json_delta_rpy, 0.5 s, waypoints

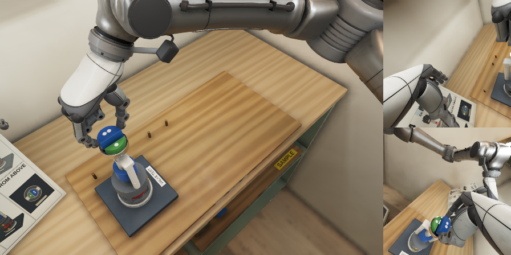R 577 118 1102, 0 0 -100, -20 98 0, 25, tips 14 22 134, 16 77 135, 7 49 68, -11 47 60. L 655 309 1092, 0 0 -100, -94 34 0, 104, tips 9 10 133, 25 -112 135, 6 -113 135, -11 -113 131. Base. Camera 257 125 1491, 52 -29 -80, -52 -86 -2

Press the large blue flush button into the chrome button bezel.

{"right": {"position": {"x": 0.2, "y": 0.0, "z": -10.0}, "rotation": {"roll": -0.1, "pitch": 0.1, "yaw": 0.5}, "grip": 0.10, "thumb": {"thumb_x": 0.0, "thumb_y": 9.1, "thumb_z": -2.0}, "index": {"index_x": 1.0, "index_y": -10.0, "index_z": -2.0}, "middle": {"middle_x": 0.0, "middle_y": 0.5, "middle_z": 0.4}, "ring": {"ring_x": 0.0, "ring_y": 0.1, "ring_z": 0.0}}, "left": {"position": {"x": 0.2, "y": -0.2, "z": -0.1}}, "base": {"forward": 0.2, "left": 0.0, "turn_left": 0.0}}
